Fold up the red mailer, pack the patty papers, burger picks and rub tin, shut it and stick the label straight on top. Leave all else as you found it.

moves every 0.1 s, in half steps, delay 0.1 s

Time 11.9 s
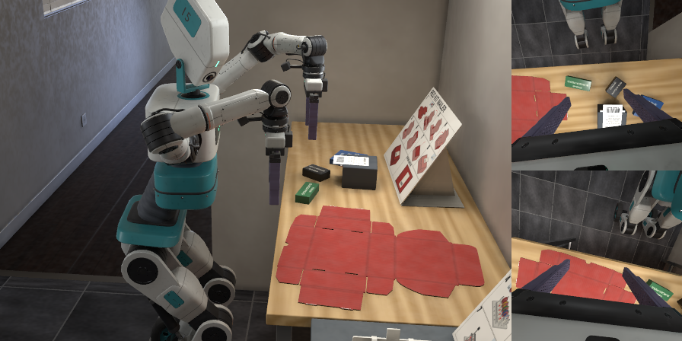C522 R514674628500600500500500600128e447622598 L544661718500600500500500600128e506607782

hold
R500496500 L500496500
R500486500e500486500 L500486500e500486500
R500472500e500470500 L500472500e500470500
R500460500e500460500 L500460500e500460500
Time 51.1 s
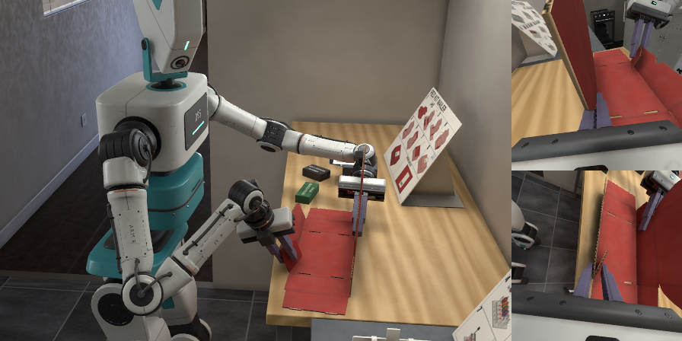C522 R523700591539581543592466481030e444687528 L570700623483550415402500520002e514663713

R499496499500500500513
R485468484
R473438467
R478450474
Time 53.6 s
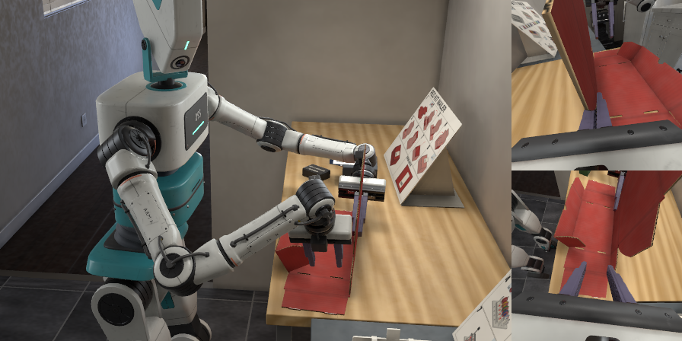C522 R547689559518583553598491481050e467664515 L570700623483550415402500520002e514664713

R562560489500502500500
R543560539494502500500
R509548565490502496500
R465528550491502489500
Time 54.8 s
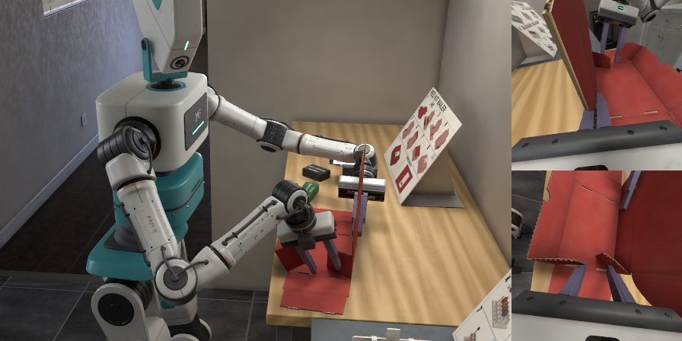C522 R548701584540586532592464482050e465676525 L570700623482549415402500520002e514663712

R542498519497500489500
R526498507
R511500502
hold
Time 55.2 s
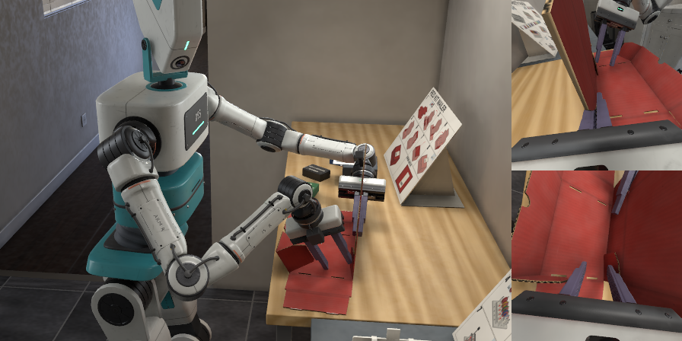C522 R554701587544584531590460482049e468677528 L570700623483550415402500519002e514664713

hold
hold
hold
R481464488
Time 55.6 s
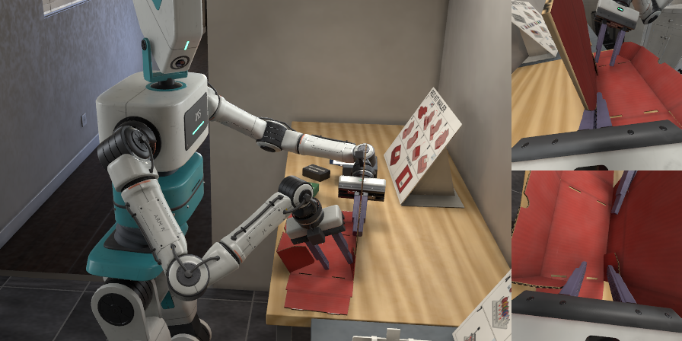C522 R554701587544584531590460482049e468677528 L570700623484550415402500519002e514664713

R462430473499496499500
R454428461494484495500
R454446455490466491500
R458464451482444484500
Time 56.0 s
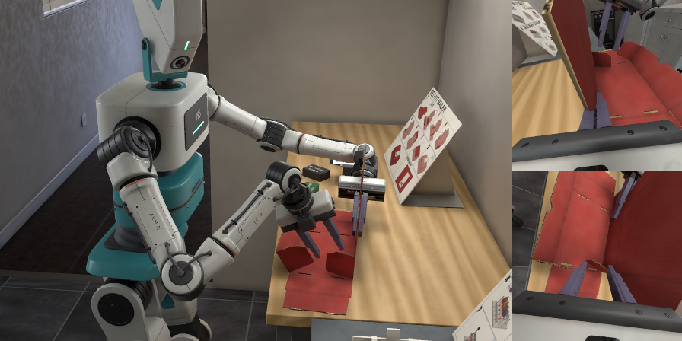C522 R545687580544583533589455495050e464671520 L570700623483550415402500519002e514664713

R461476451476426478500
R464484451475420474500
R464486451475420471500
R461490451477420468500
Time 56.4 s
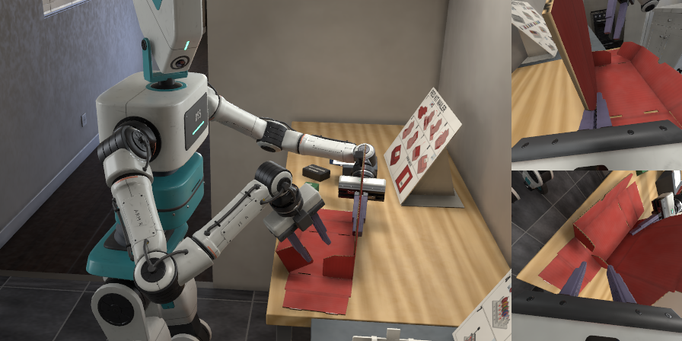C522 R536683569539582541565444551050e453663508 L570700623483550415402500520002e514664713

R460496452479420467516
R460504455477420466500 L499506501497500500500
R460510458479420464534 L499504501493500502500
R459518459481422461500 L499502504490500502500
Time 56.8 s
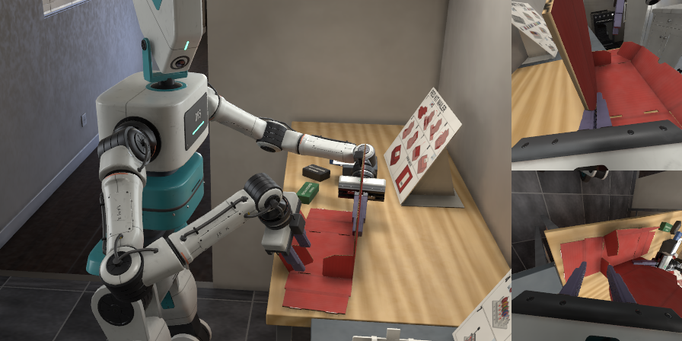C522 R527683559534580550507445583050e440657501 L570700623483548414402500520002e514664713

R456524460483422460540 L499502504490500502500
R454526464482422457533 L499502504489500503500
R457530467485426457521e453500501 L499504504489500503500
R468546479489442465500 L499506501490500502500
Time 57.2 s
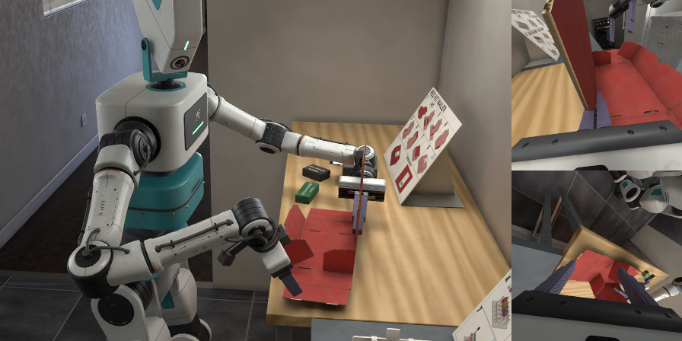C522 R517688550528577558444464575110e427655499 L570699623482544412402500520002e513665712

R480560495490460475500 L499508501
R495558514495478487500
R504546528
R511524553
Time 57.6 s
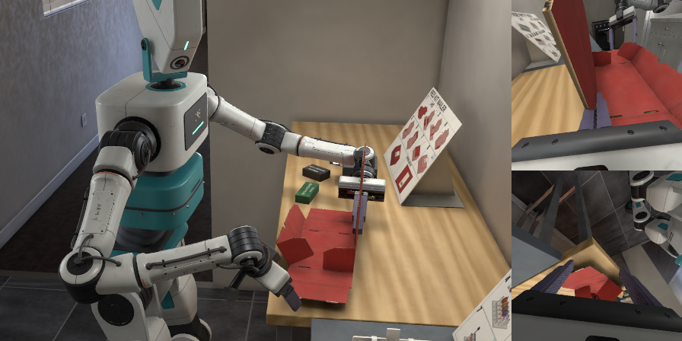C522 R515700553525575560427474563110e425660502 L570699623482543411402500520002e513665712

R516506574 L499510501496500502500
R515496576498500496500 L497510500500500500500
R510492569497498492500 L494508492503500500500
R507484555488498492500 L495508490508500500500
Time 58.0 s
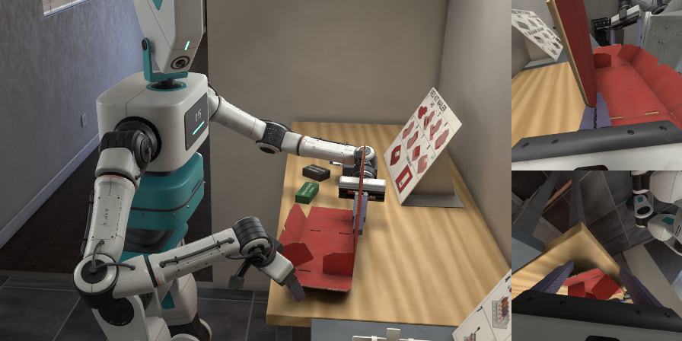C522 R518700567529576558427478565111e429665504 L570700624482546413402500520002e514664713

R505480551478496491500 L495510490508498500500
R509476541468496487500
R509474538463496485500
R513476539460498485500
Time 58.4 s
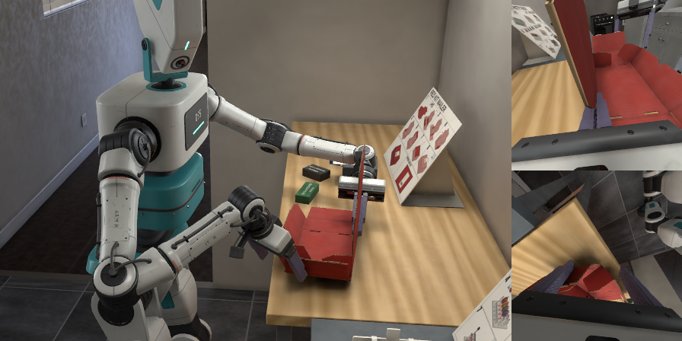C522 R520695576535585540425499566110e441667507 L570700623482547414402500520002e514664713

R520480540460500485500
R533484538461502489500
R544488535464504495500e623496567
R551492530467504500500e617468556
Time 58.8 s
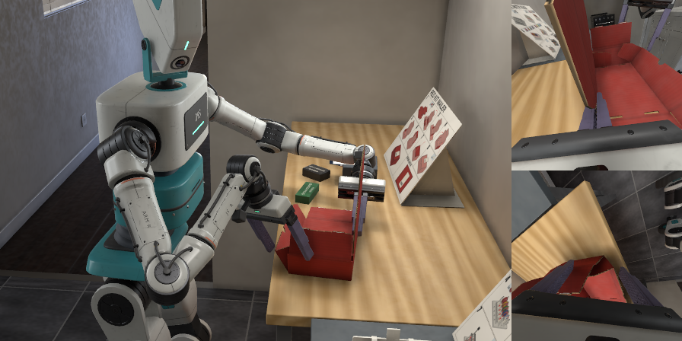C522 R526691585543589514428525564110e466669519 L570700623483548414402500519002e514664713

R552494526472506504500e604450546
R541500532478508509500e593446550
R525506541484508515500e582448556
R515514552494506516500e560460550 Le504492504
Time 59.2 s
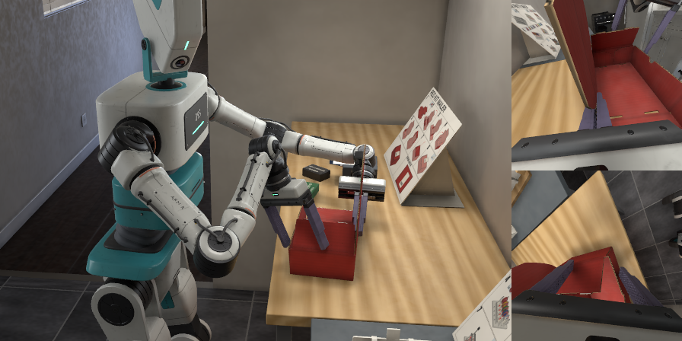C522 R534691591537593494430532563111e487657530 L570700623484548414402500519002e514664713

R511522553502504515500e539474541
R506522538506506514500e521486525
R501520523509508514500e509492508
R498520511509510517500e506488500
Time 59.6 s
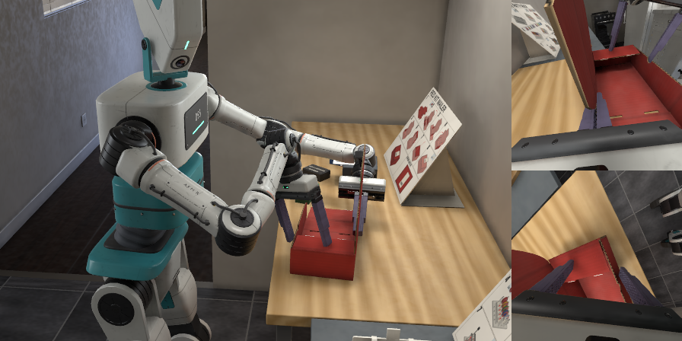C522 R536694599527596492430525567111e494652537 L570700623484548414402500519002e514663714

R499518507508510518500e507486501
R499512504e504490498
hold
hold
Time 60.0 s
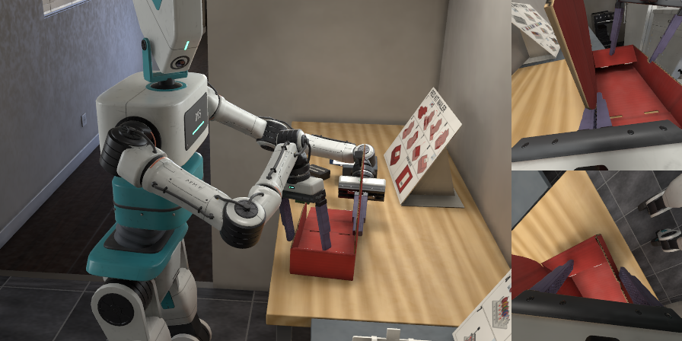C522 R536695600520598493432519570111e496649537 L570700623484549414402500519002e514663714

hold
hold
R496516502503506511500e503494503
R493524505501512520500e510484509
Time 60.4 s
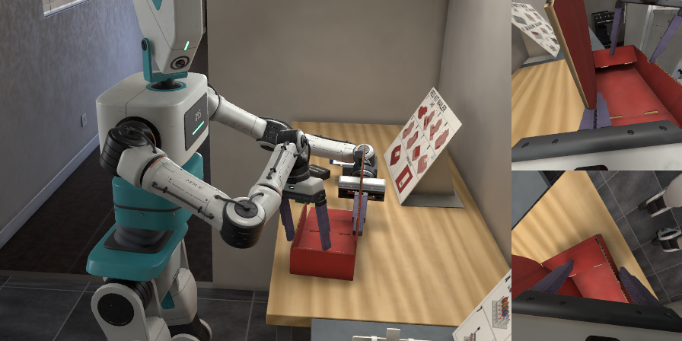C522 R536695600518598492432518571112e497648538 L570700623484549414402500519002e514663714

R492534506498514523500e515482519
R490540505495514523500e514486521
R489540501497512521500e512486519
R489538498499510518500e506490508
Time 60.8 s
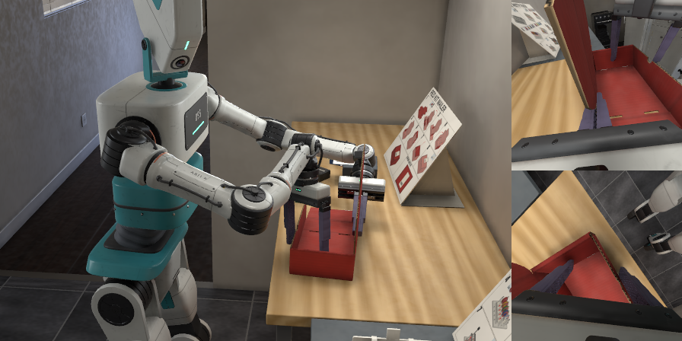C522 R535702601502599486436512576110e500643543 L570701623483549414402500519002e514663714

R492530490502506515500e500500500
R495522479505502515500e495504490
R494518471505502513500e491502478
R493512466e490496472 L500506500503502500500
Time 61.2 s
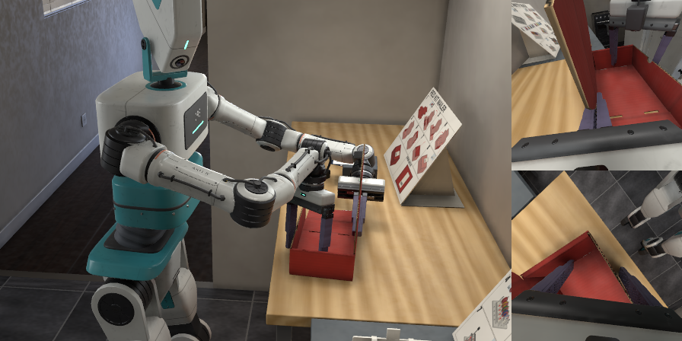C522 R534703599495599486436508577109e501641543 L570701622484549414402500518002e514663714

R490508464e487492464
R488502462e487490464
R488498459e489492471
R490496458
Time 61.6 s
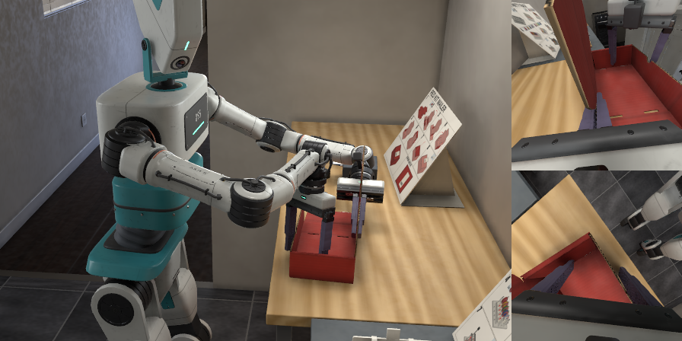C522 R533703596495599489435505575108e499638538 L569700620484548414402500518003e514664713

R488498459
R490502464
R492510471
R493520472
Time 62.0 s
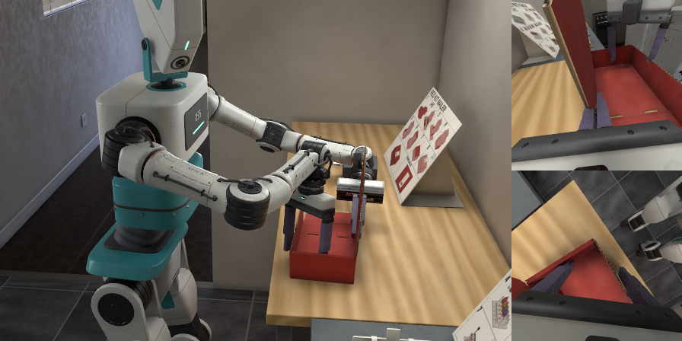C522 R533702593495599490434504575109e498638535 L569701620484548414402500518003e514664713

R493530475
R493538478
R493544480
R494546483
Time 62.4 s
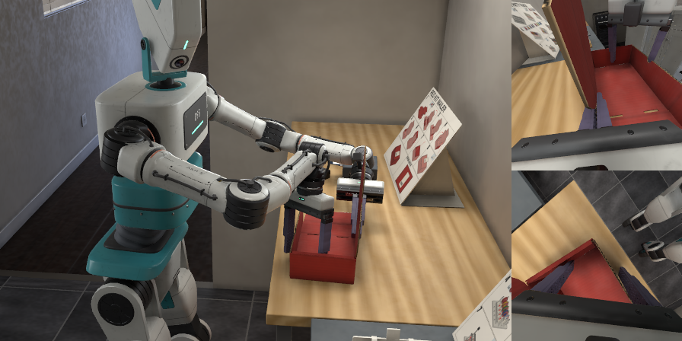C522 R533703593497599487435508575108e498638536 L569701620484549414402500518003e514664713

R495542493505510510500
R497536506510510509500
R501524523519508506500
R503512535526506502500
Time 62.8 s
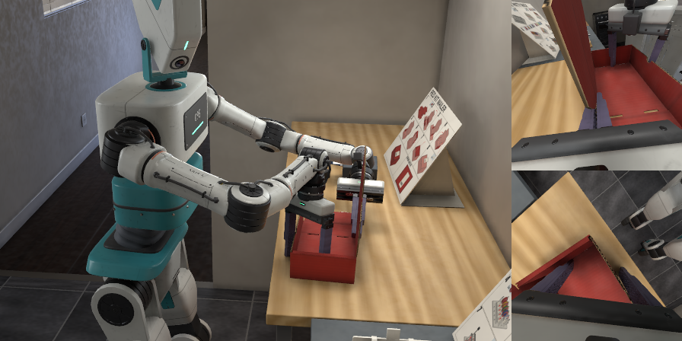C522 R534707596496600492436504577110e498641537 L570701621484549414402500518003e514664713

R501506525520506502500
hold
R499506507506500503497
hold
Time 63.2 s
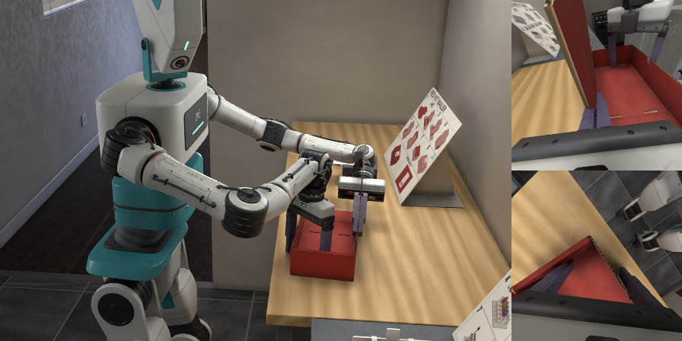C522 R534707599497600499438499578111e497642535 L570701622484549414402500519002e514663713

R499506504504500504500
hold
hold
hold
R492466506499500499500
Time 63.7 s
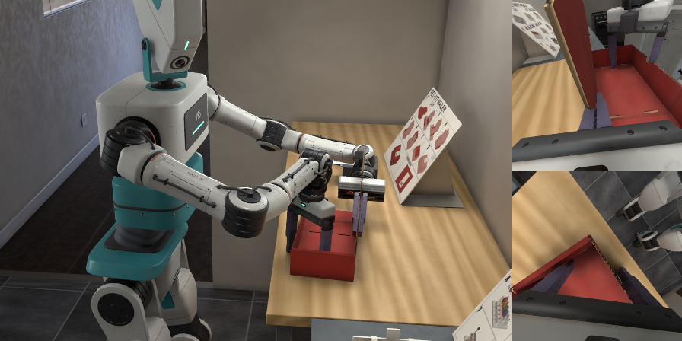C522 R534707599497600499438499578108e497642536 L570701622484549414402500519002e514663713

R485424508493500496500
R487400505493504496503e514442505
R494406495497512497460e508428494
R505442474501536493460e493450475
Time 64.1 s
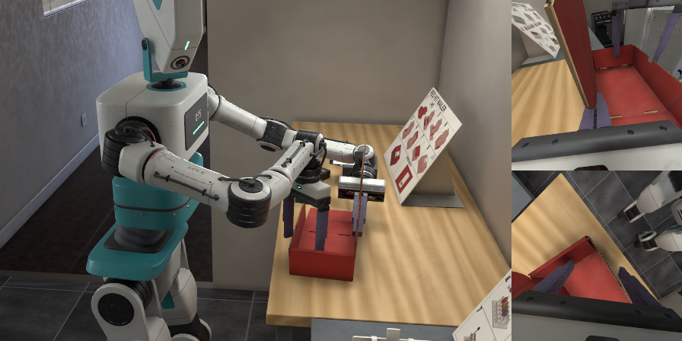C522 R532691600500600495440504580108e499631536 L570701622483549414402500519002e514663713

R514482456504560487460e480482460
R517500445505570483500
R519502444506572481465
R517502445509572481500
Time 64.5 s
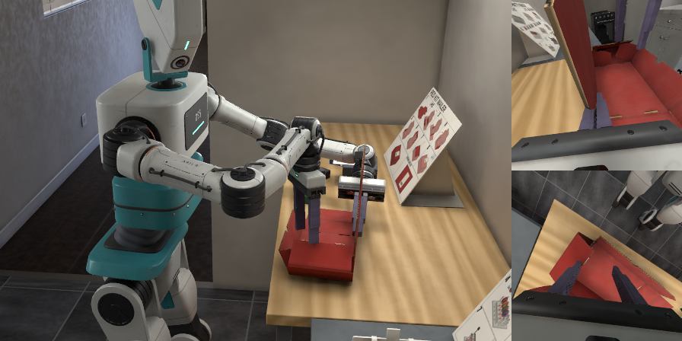C522 R535686590509600496481506598068e493629525 L570701622483549414402500520002e514663713

R516506450509566484476
R510528468507540490500
R502554489503514497492
R501564499
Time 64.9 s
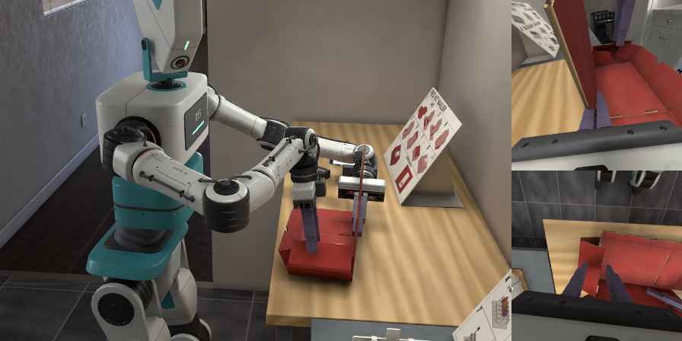C522 R537689581517598496520500598037e488633519 L570701622483549414402500520002e514663713

R500580506501498501491
R502576513
R507500501500500503503 L507506498499500501500
L501506487500498503500
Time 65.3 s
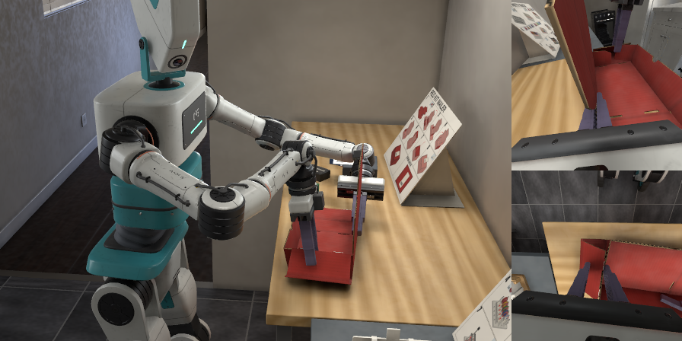C522 R537696578515598492521505598034e489634520 L570701624483549414402501520003e514663713

R504484501504500496500 L497504492
R497504497 L497504494
L498504496
hold
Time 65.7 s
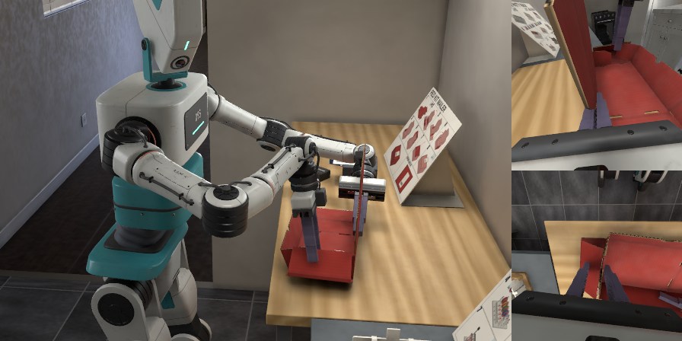C522 R538692578517598492522504598036e488634519 L570701623483549414402500519002e514663713

R501494501500500500522
R497464500 L500506497
R489434498503496500522 L499510499
R467444492514474497500
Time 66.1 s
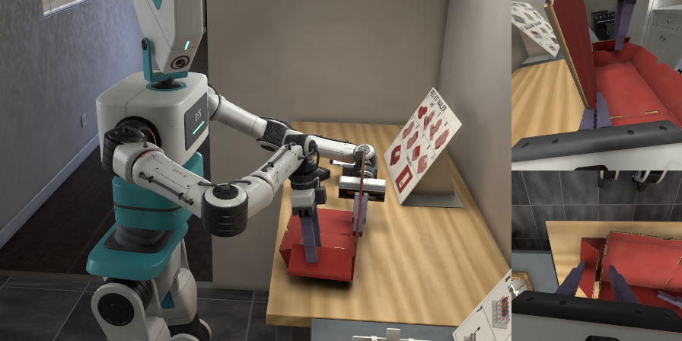C522 R537686578517598493521503598068e488631518 L570701623483549414402500519002e514663713

R446470485525452493520
R430490482529440489500
R426500484529440486512
R434520489525448485500
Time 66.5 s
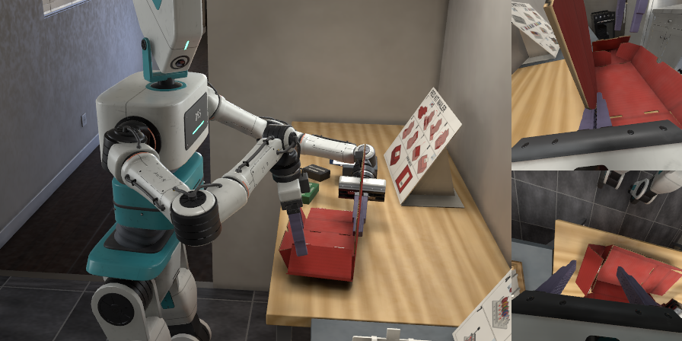C522 R525680575523596517485486598108e464632501 L570701623483549414402500519002e514663713

R452546494519462488500
R474576498511480494500e438514484
R497590503503492500500e483518498 L500510500
R522560506
